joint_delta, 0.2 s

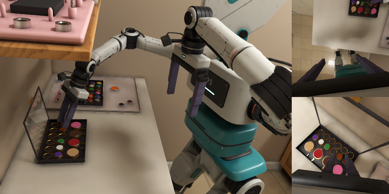R joints 98 45 -105 86 -94 60 26, 620 -248 53, 38 11 -92, 28 -96 0, 36. L joints 126 25 -80 109 -50 101 -89, 291 64 293, 0 0 -100, 0 -100 0, 128. Torso joints 304. Base. Camera 713 643 683, -40 -78 -49, -91 40 11

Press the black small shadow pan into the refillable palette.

R526529489569459530633500 B500500500
